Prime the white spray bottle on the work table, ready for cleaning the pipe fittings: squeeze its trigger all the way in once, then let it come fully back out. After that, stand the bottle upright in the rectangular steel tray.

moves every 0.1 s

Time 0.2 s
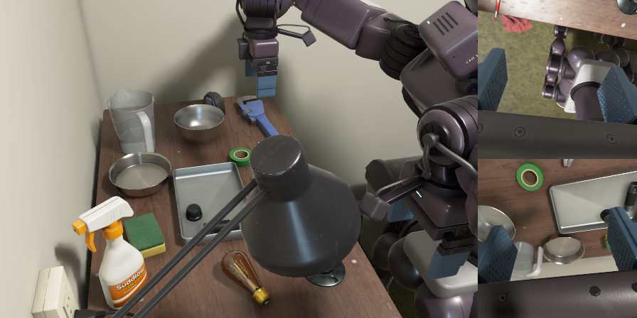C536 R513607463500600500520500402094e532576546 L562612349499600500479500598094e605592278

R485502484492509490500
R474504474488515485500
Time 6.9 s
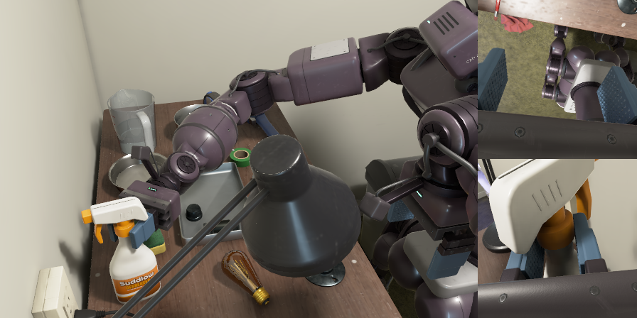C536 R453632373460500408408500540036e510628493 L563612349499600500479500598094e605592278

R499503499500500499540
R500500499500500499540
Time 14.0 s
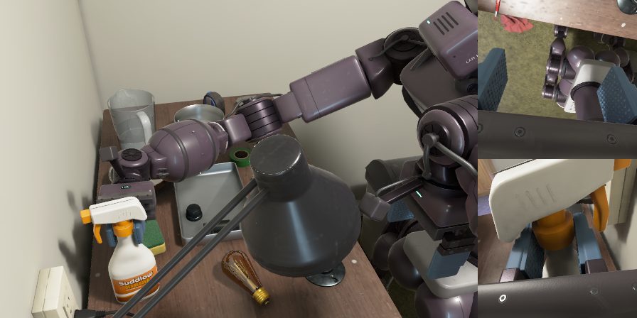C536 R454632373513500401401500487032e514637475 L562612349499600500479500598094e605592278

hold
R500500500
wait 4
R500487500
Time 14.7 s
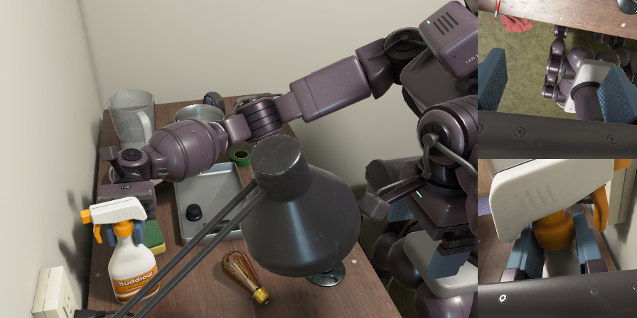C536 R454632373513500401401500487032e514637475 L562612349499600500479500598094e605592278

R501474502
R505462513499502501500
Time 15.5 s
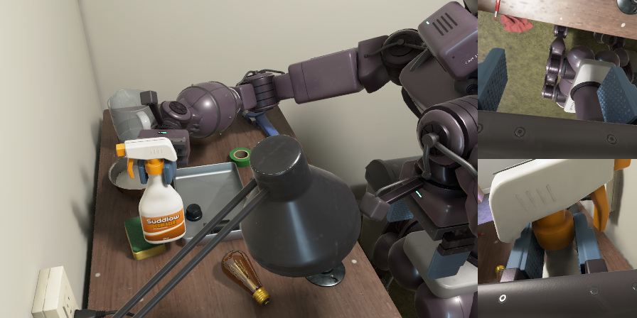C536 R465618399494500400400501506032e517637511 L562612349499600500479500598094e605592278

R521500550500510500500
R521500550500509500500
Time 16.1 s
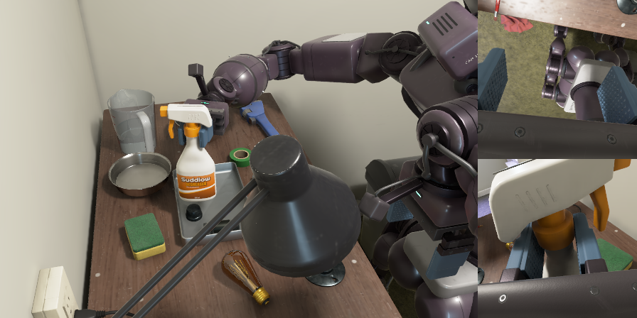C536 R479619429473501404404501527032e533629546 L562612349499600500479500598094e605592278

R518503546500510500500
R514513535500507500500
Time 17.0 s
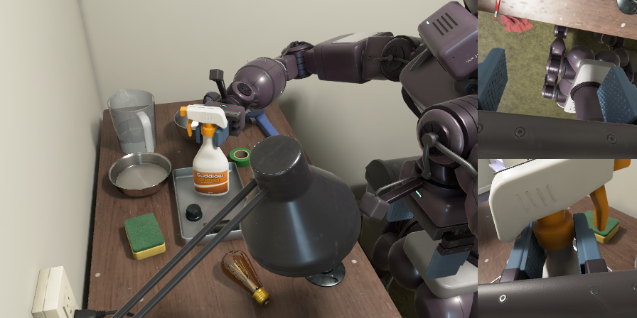C536 R484629443465500406406500535032e549634558 L562612349499600500479500598094e605592278

R500500500
R500502500
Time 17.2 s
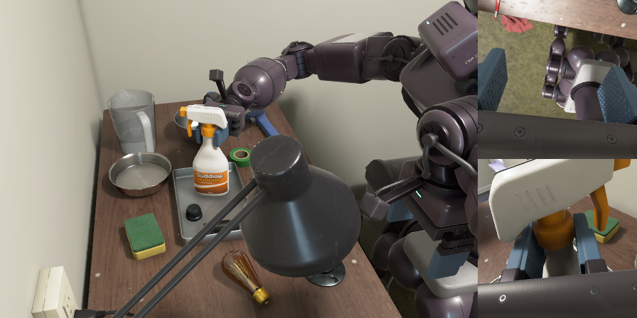C536 R484629443465500406406500535032e549634558 L562612349499600500479500598094e605592278

R500504500
R500505500
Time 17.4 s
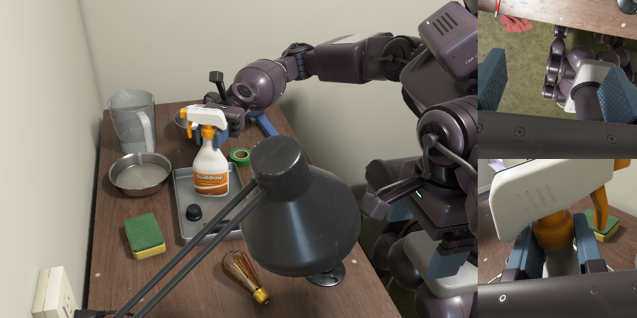C536 R484630443465500406406500535032e549635558 L562612349499600500479500598094e605592278

R501505500
R501505499
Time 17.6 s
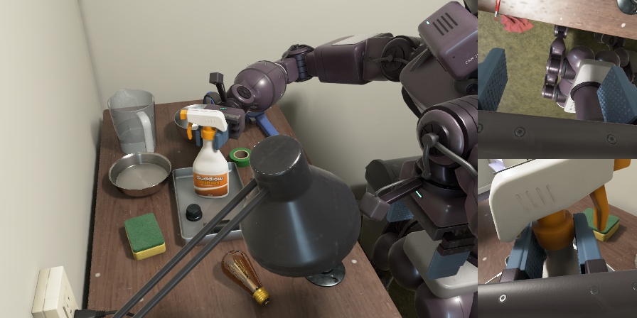C536 R484631443465500406406499535032e549637557 L562612349499600500479500598094e605592278

R500499500
hold
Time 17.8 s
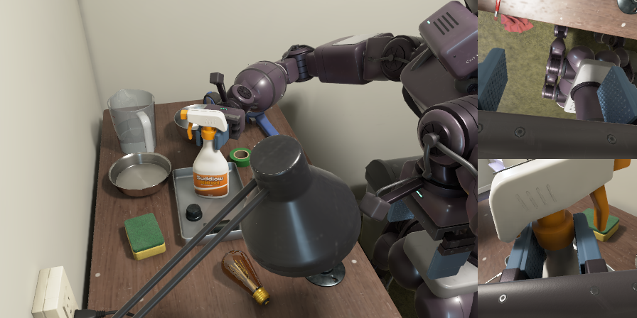C536 R484631443465500406406500535032e549637557 L562612349499600500479500598094e605592278

R500499500
hold
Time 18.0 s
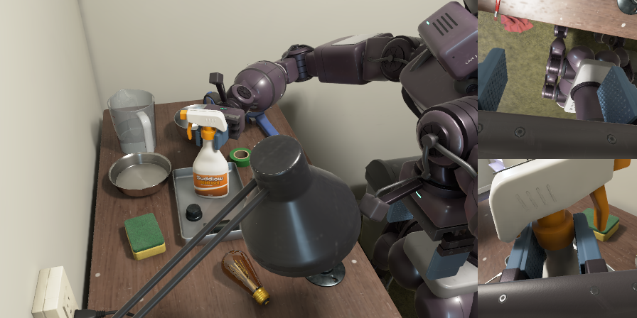C536 R484631443465500406406500535032e549637557 L562612349499600500479500598094e605592278

hold
hold
R500500500500500500510
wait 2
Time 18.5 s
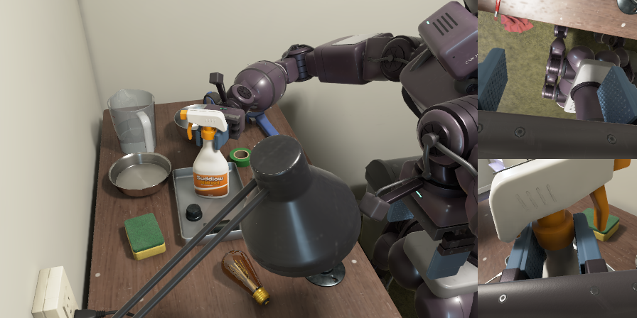C536 R484631443465500406406500535032e549637557 L562612349499600500479500598094e605592278

hold
hold
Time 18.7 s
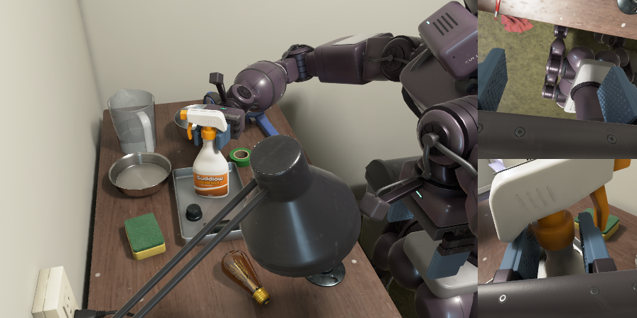C536 R484631443465500406406500535042e549637557 L562612349499600500479500598094e605592278

hold
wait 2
R502499503
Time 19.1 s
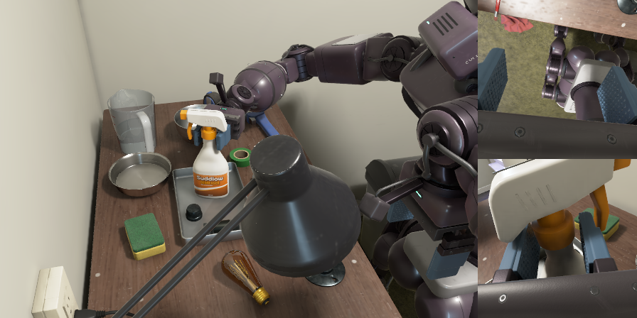C536 R484631443465500406406500535042e549637557 L562612349499600500479500598094e605592278

R503499507
R505500512
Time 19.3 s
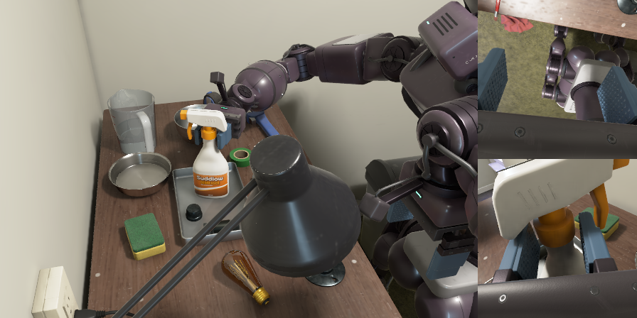C536 R485631444465500406406500535042e550637558 L562612349499600500479500598094e605592278

R506500515
R507500520
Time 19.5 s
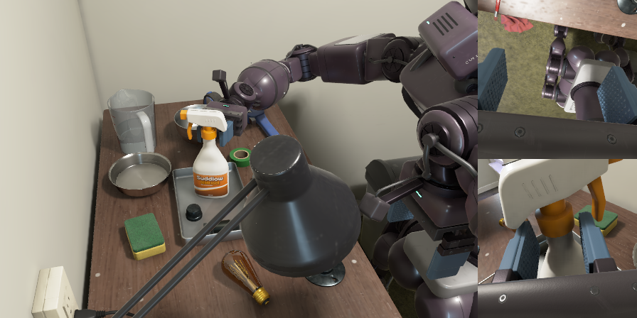C536 R486631447465500406406500535042e553638560 L562612349499600500479500598094e605592278

R508498524
R510494529
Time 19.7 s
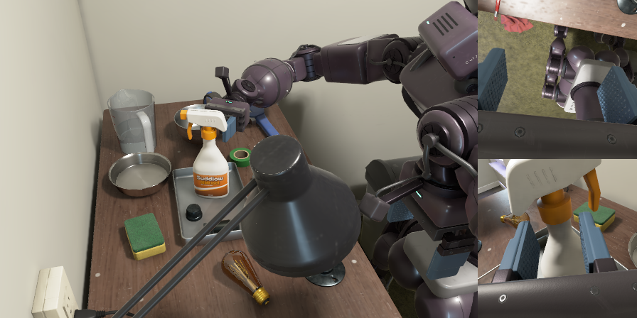C536 R487631450465500406406500535042e558639562 L562612349499600500479500598094e605592278

R512487531500500500540
R512481532500500500540
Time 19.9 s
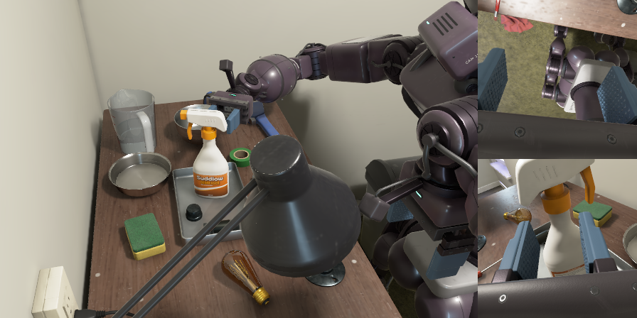C536 R490628458465500406406500535042e564638566 L562612349499600500479500598094e605592278

R511477530500500500540
R509482522500500500540
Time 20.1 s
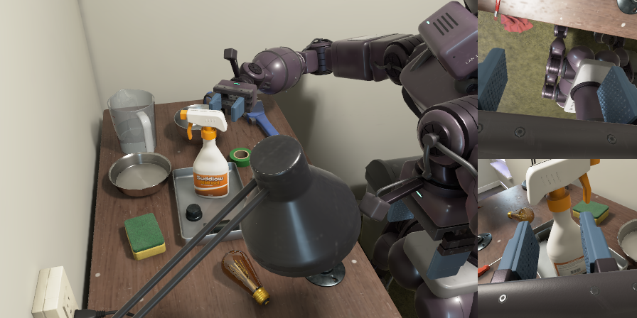C536 R492624465465500407407500535051e569636569 L562612349499600500479500598094e605592278

R506488514500500500540
R502495507499500500529
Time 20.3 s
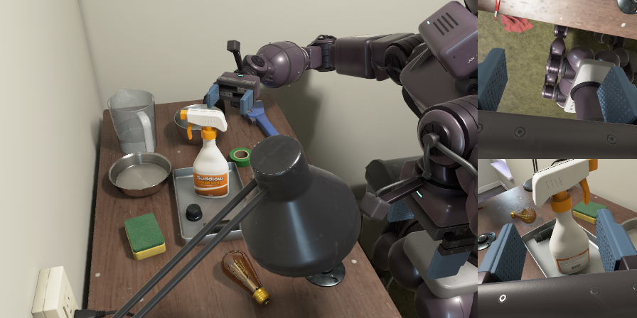C536 R494621468464501407407500536080e572635571 L562612349499600500479500598094e605592278

hold
hold
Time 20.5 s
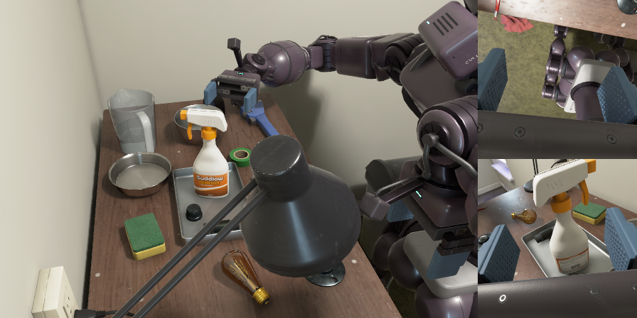C536 R494621469464500407407500536094e572635571 L562612349499600500479500598094e605592278

hold
hold
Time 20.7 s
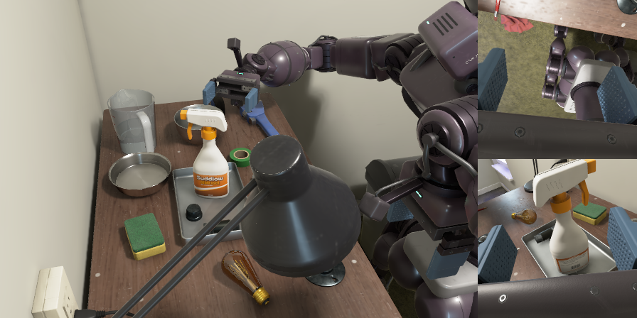C536 R494621468465500407407500535094e572635571 L562612349499600500479500598094e605592278

R500500500
hold
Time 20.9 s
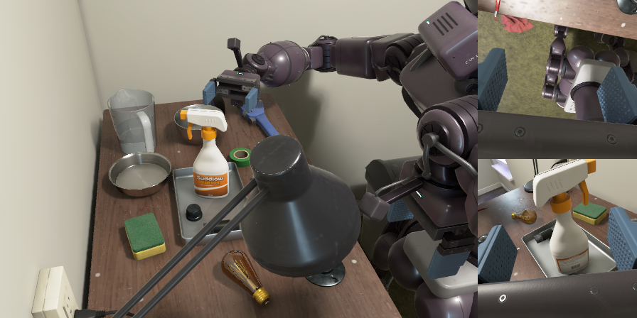C536 R494621468465500407407500535094e572635571 L562612349499600500479500598094e605592278

hold
hold
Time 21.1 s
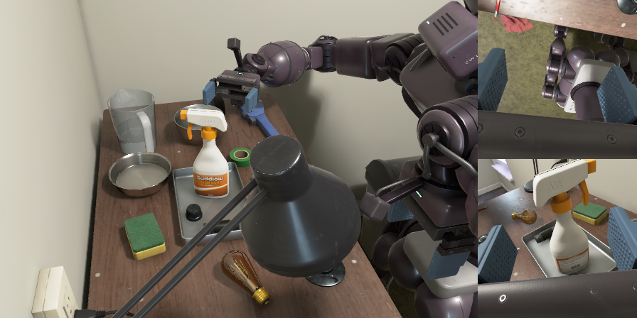C536 R494621468465500406406500535094e572635571 L562612349499600500479500598094e605592278

hold
hold
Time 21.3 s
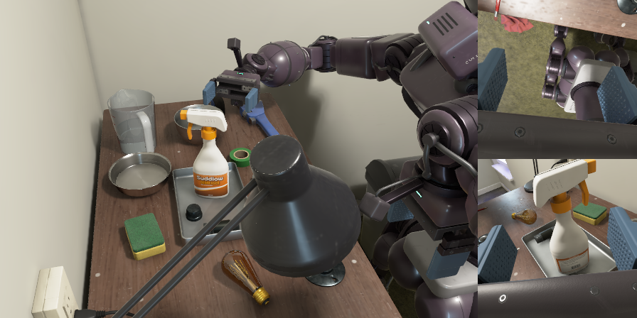C536 R494621468465500406406500535094e572635571 L562612349499600500479500598094e605592278

done
